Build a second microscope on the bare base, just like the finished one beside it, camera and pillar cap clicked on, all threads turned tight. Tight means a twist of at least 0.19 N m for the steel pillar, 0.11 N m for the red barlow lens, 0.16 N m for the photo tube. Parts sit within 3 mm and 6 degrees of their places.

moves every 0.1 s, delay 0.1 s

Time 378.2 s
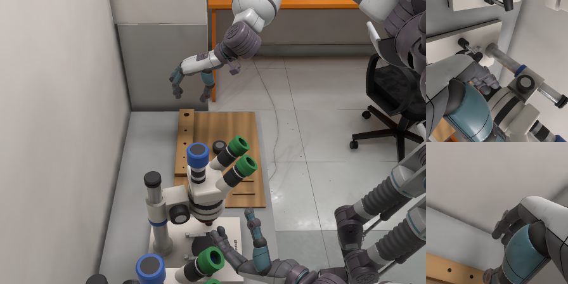C544 R487713521483599503403483516057t521519653i534597655m509597655e568624615 L519709395450452572549416478106t521505653i534379655m509380655e642654300

L515502509525500478500
L514502510524501478500
L513501511524501479500
L511501510524501478500
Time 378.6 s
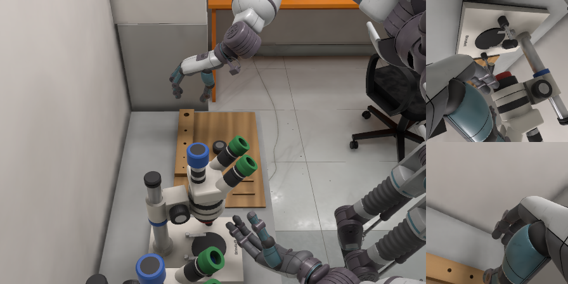C544 R487713521483599503403483516057t521519653i534597655m509597655e568624615 L524709398434448554522418447106t521505653i534379655m509380655e645654300

L509501511525501478500
L507500512525501478500
L507500513524501478500
L505500514524501478500
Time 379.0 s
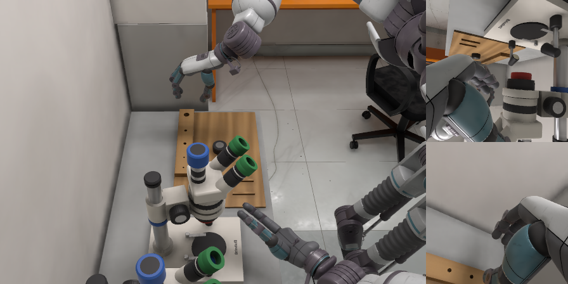C544 R487713521483599503403483516057t521519653i534597655m509597655e568624615 L527709402419455538497439421106t521505653i534379655m509380655e644654300

L503500514524502478500
L500499515524502477500
L497498516524501477500
L491497517523501478500
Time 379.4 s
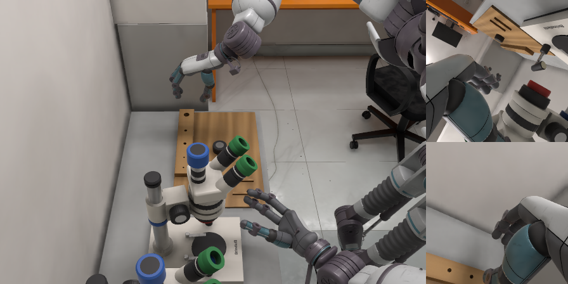C544 R487713521483599503403483516057t521519653i534597655m509597655e568624615 L526710408408473526481473406106t521505653i534379655m509380655e640655300

L485497516521501480500
L481497511515500486500e477502501
L481498507508500493500
L487498503
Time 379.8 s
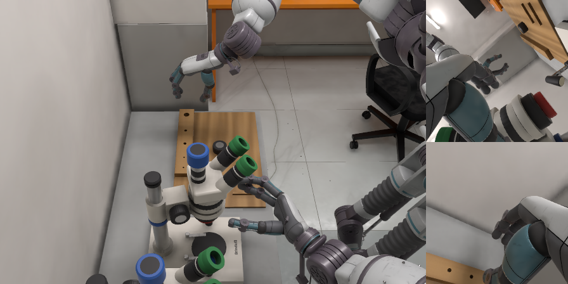C544 R487713521483599503403483516057t521519653i534597655m509597655e568624614 L519709412403487523477499403106t521505653i534379655m509380655e632656301

hold
hold
hold
hold
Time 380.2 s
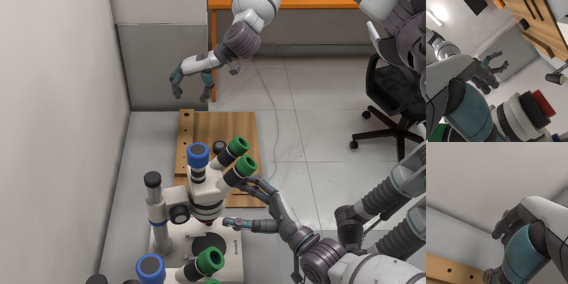C544 R488713521483599503403483516057t521519653i534597655m509597655e568624614 L518709413404487523477500403106t521505653i534379655m509380655e630657301

hold
L492499502500500499500
L485498504
L480497505
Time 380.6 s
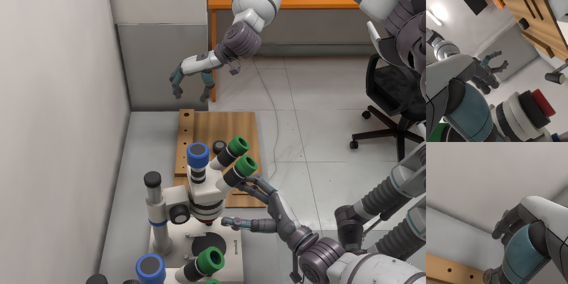C544 R488713521483599503403483516057t521519653i534597655m509597655e568624614 L515709414403488523477500403106t521505653i534379655m509380655e628657301

L478497505499499500500
L477497506
L478498506
L481498504
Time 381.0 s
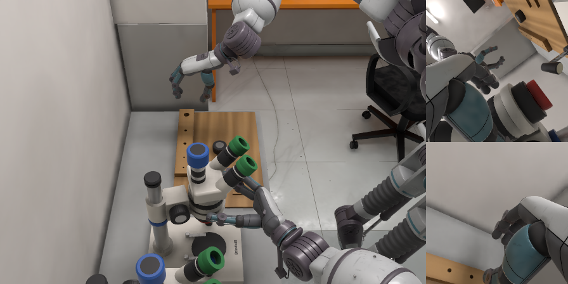C544 R487713521483599503403483516057t521519653i534597655m509597655e568624614 L506708416403488522478500403106t521505653i534379655m509380655e620658303

L486498503
L493499502
hold
hold
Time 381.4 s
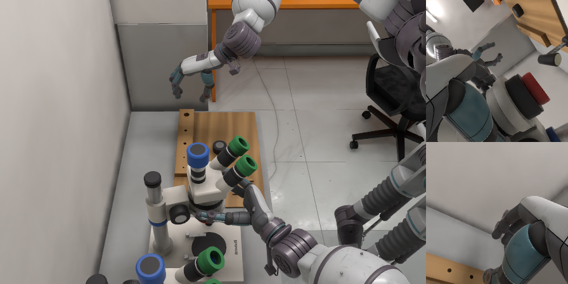C544 R487713521483599503403483516057t521519653i534597655m509597655e568624614 L502707417403488522478500402106t521505653i534379655m509380655e617658303

hold
Lt500499500m500501500
Lt500496500i500504500m500504500
Lt500496500
Lt500496500m500504500
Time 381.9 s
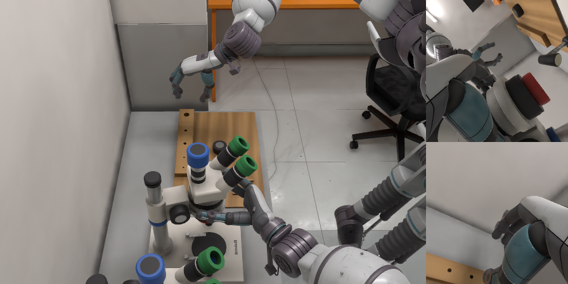C544 R487713521483599503403483516057t521519653i534597655m509597655e568624614 L502707417403488522478500402100t522502653i533382655m509383655e617658303

Lt500496500i500503500m500504500
Lt500496500i500503500m500504500
Lt500496500i500503500m500504500
Lt500496500i500503500m500504500
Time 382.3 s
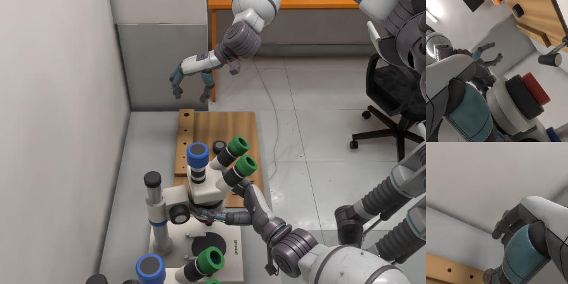C544 R487713521483599503403483516057t521519653i534597655m509597655e568624614 L502707417403488522478500402091t522497654i533385655m509387655e617658303

Lt500496500i500503500m500505500
Li500503500m500505500
Lt500496500i500503500m500500499
Lt500501500i500503500
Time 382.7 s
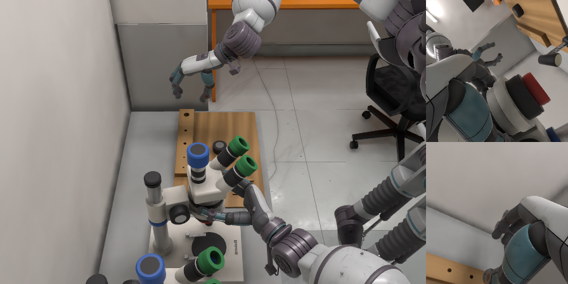C544 R487713521483599503403483516057t521519653i534597655m509597655e568624614 L502707417403488522478499402085t522495653i533389655m509389655e617658303

Li500503500
Lt500496500i500501500m500503500
Lt500485500i500505500m500507500
Lt501475499i499510500m499512499
Lt501473498i499512500m499513498
Lt501473498i499514500m499515498
L500500500m500515498
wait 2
L501500493500504500500
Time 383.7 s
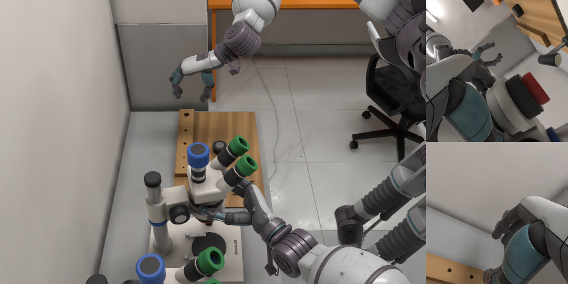C544 R487713521483599503403483516057t521519653i534597655m509597655e568624614 L502707417403488522478499402081t522492653i533391655m509391654e617658303

L502500486500508500500
L502500481500511500500
L501500480500511500500
L500501479500510500500
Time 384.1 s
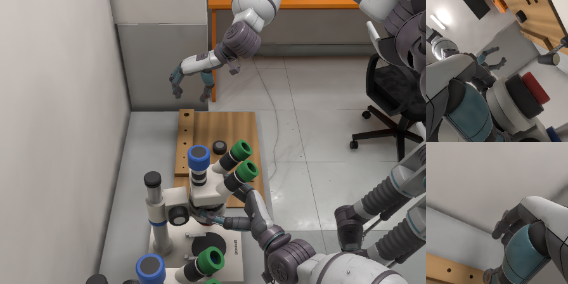C544 R487713522483599503403483516057t521519653i534597655m509597655e568624615 L503707413407488534466499406081t522492653i533391655m509391654e620656303

L500501481500509500500
L500501487
L500500494500501500500
L500500499e499497500
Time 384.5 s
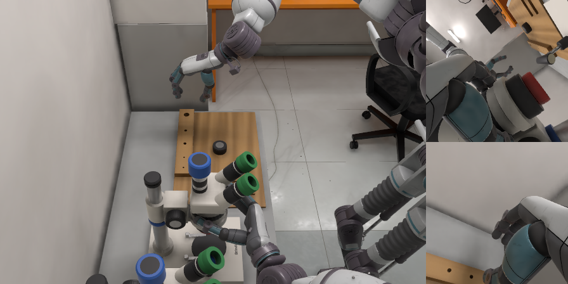C544 R487713521483599503403483516057t521519653i534597655m509597655e568624614 L504707408411488544456499410081t522492653i533391655m509391654e621655302

L500500501
hold
hold
hold
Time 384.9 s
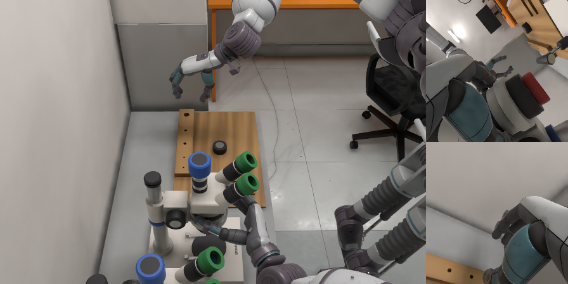C544 R487713521483599503403483516057t521519653i534597655m509597655e568624614 L504707408411488544456499410081t522492653i533391655m509391654e620654302

L500500500
R501501499t500498500i500501500m500501500
R508504495500503499500
R516510489499507498500
R523522483498514496500m500501500
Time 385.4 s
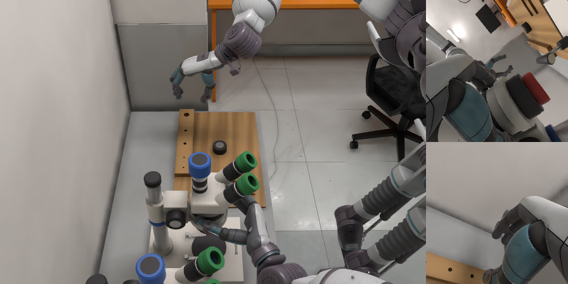C544 R490714520484599503403484519060t521518653i534598655m509598655e565624613 L504707408411488543457499410081t522492653i533391655m509391654e620654302

R528535479498521494500
R531544477497526492500e458519460
R532546478497529492500e458524456
R529545482497527493500e465529460
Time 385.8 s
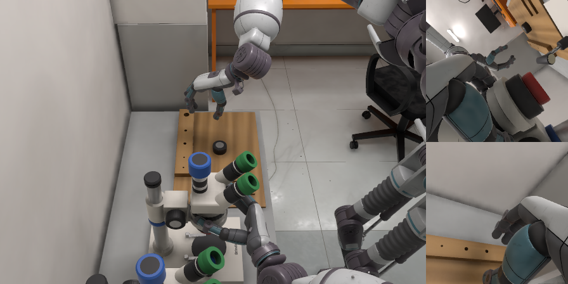C544 R502728512493600502413493548060t521517653i534598655m509598655e550632599 L504707408411488543457499410081t522492653i533391655m509391654e620654302

R525542485498523494500
R515533492499515496500
R506525497
R501513500
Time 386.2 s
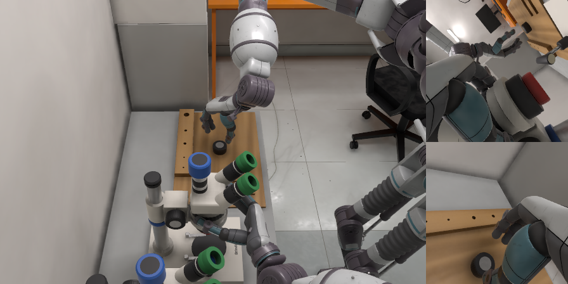C544 R510744507500600500429500571060t521517653i534598655m509598655e543642589 L504707408411488543457499410081t522492653i533391655m509391654e620654302

R500505500500500500500
hold
hold
R500506500
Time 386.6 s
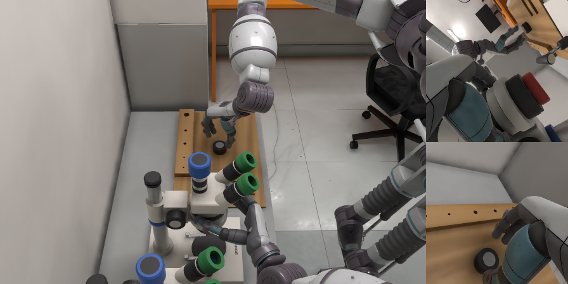C544 R510746507500600500429500571060t521517653i534598655m509598655e542643589 L504707408411488543457499410081t522492653i533391655m509391654e620654302

R500512500
R500517500
R500517500
R500515500
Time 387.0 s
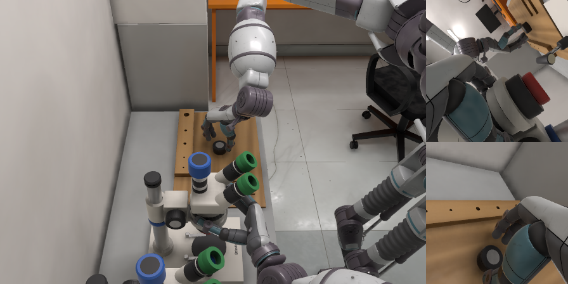C544 R510752507500600500429500571060t521517653i534598655m509598655e542647588 L504707408411488543457499410081t522492653i533391655m509391654e620654302

R500511500
hold
hold
R500500500
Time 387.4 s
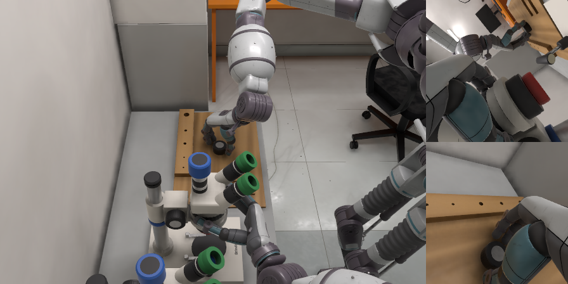C544 R510755507500600500429500571060t521517653i534598655m509598655e541649588 L504707408411488543457499410081t522492653i533391655m509391654e620654302

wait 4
R501500500
hold
hold
hold
Rt500504500i500497500m500496500
Rt500505500i500495500m500495500
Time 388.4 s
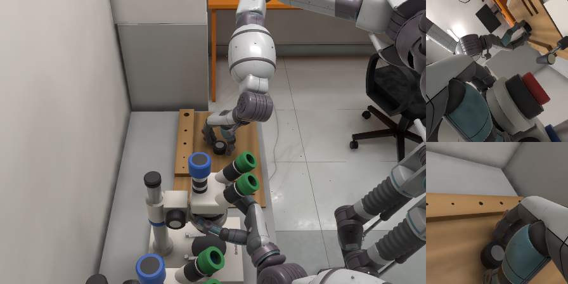C544 R511755507500600500429500571060t521518653i534597655m509598655e541649588 L504707408411488543457499410081t522492653i533391655m509391654e620654302

Rt500505500i500495500m500495500
Rt500504500i500495500m500495500
Rt500504500i500495500m500495500
Ri500495500m500495500
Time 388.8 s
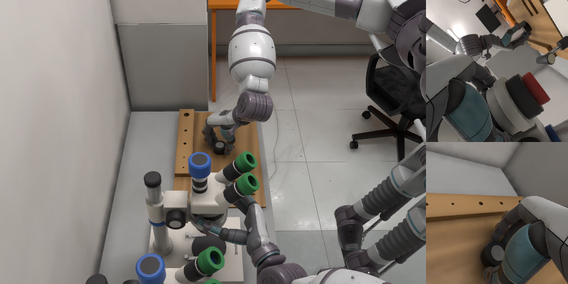C544 R511755507500600500429500571047t522523653i533591655m509591655e541649588 L504707408411488543457499410081t522492653i533391655m509391654e620654302

Rt500504500i500495500m500495500
Rt500504500i500495500m500495500
Rt499500500i500499500m500499500
Rt500506499i500498499m500498499
Rt501513498i499495499m500495498
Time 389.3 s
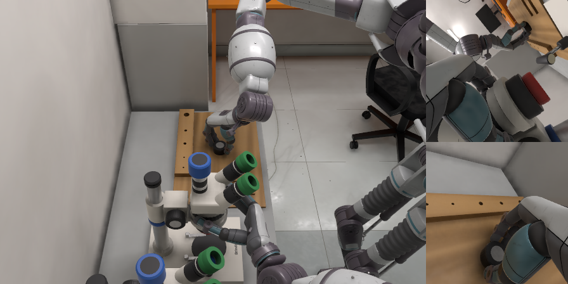C544 R511755507500600500429500571043t521524653i534587655m509587655e541649588 L504707408411488543457499410081t522492653i533391655m509391654e620654302

Rt502518496i499492498m500493497
Rt501516497 Lt500473498
Rt501517497i499491498m500492498
Rt501516497
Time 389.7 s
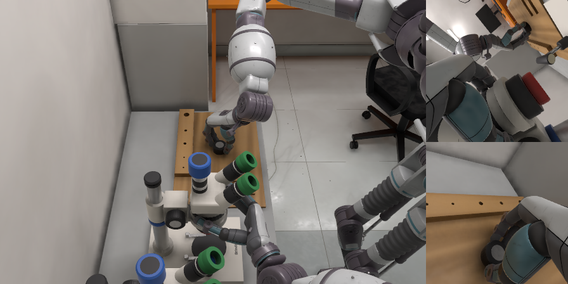C544 R511755507500600500429500571039t522527653i534587654m509587654e541649588 L504707408411488543457499410081t522492653i533391655m509391654e620654302

hold
hold
R500491500
R499483498498500500500
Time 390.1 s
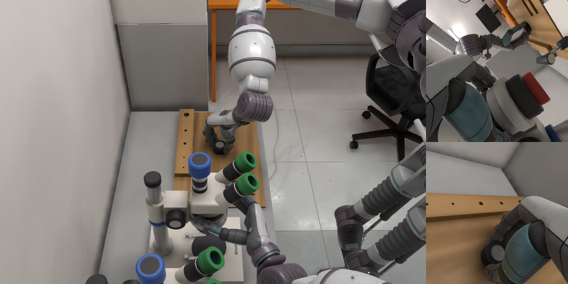C544 R511755507500600500429500571039t522527653i534586654m509586654e541648588 L504707408411488543457499410081t522492653i533391655m509391654e620654302

R495476491492501499500
R492476482484502497500e511490516
R485475470477503497500
R481477460472503497500
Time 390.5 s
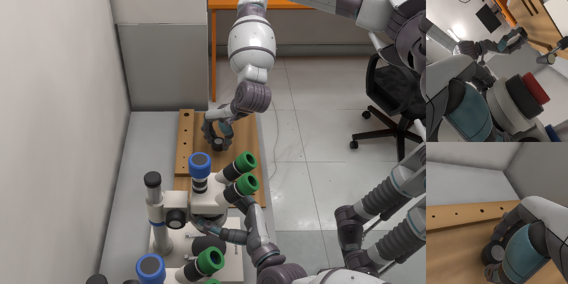C544 R508745501502599485431512571039t522527653i534586654m509586654e545645593 L504707408411488543456499410081t522492653i533391655m509391654e620654302

R478478456470503496500 L500500500
R477478455469503496500
R476477455468504497500e508516510
R477477455468504497500e506517507
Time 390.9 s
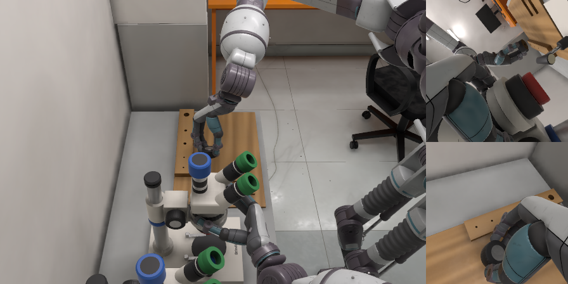C544 R500736481506585447435544563039t522527653i534586654m509586654e548650598 L504707408411488543457499410081t522492653i533391655m509391654e620654302

R478476455467503496500e505520505
R478476456467503496500e504525503
R479475456467504496500e502528500
R481475456467504496500e500531496
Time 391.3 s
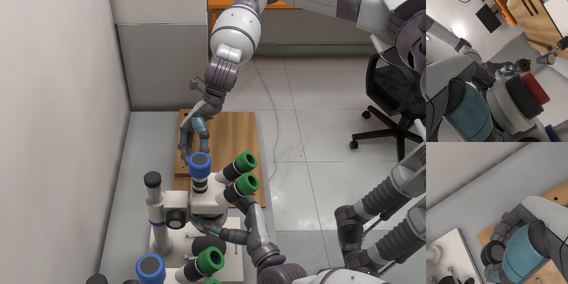C544 R490725461506553415441570540039t522527653i534586654m509586654e549658598 L504707408411488543457499410081t522492653i533391655m509391654e620654302

R483477454467504496500e498535491
R485479453468504496500e496537485
R490485457473503496500e495535482
R494492464480502497500e495530482
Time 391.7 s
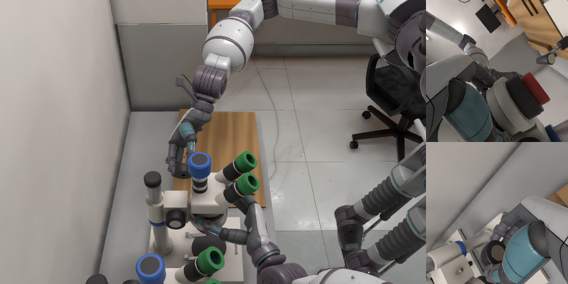C544 R483713441504512401447585508039t522527653i534586654m509586654e547672592 L504707408411488543457499410081t522492653i533391655m509391654e620654302

R498497472488502499500e494521484
R500500480
R500501490
hold
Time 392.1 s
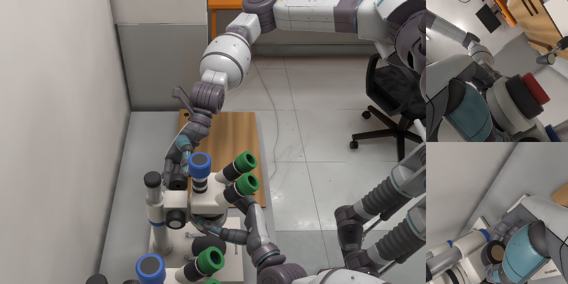C544 R483712431502498400449586497039t522527653i534586654m509586654e545677587 L504707408411488543457499410081t521492653i533391655m509391654e620655302

hold
hold
R500500497499500500500
R500501495499499500500
